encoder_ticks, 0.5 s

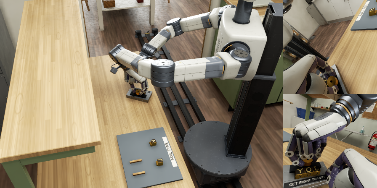R joints 62 22 -79 95 -130 27 -136, 546 139 27, -2 58 -81, 73 57 39, 0, tips 21 44 80, 17 52 126, 6 43 74, -10 40 66, -23 38 60. L joints 95 28 -107 76 120 -109 -143, 505 196 47, -2 2 -100, 98 -18 -2, 20, tips 16 -27 125, 24 -61 126, 6 -62 125, -10 -43 56, -22 -42 51. Torso joints 585. Base. Camera 326 1281 1004, 11 -74 -66, -99 -15 0
2750,2301,1153,3125,571,2361,501,0,21,44,80,17,52,126,6,43,74,-10,40,66,-23,38,60,3130,2369,831,2911,3409,809,420,20,16,-27,125,24,-61,126,6,-62,125,-10,-43,56,-22,-42,51,585,0,0,2048

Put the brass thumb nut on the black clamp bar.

2749,2298,1147,3117,574,2362,498,0,21,44,81,16,53,126,6,43,74,-10,40,66,-22,38,61,3131,2368,829,2908,3406,810,420,36,16,-18,124,24,-73,125,6,-71,125,-10,-42,58,-22,-42,54,585,0,0,2048
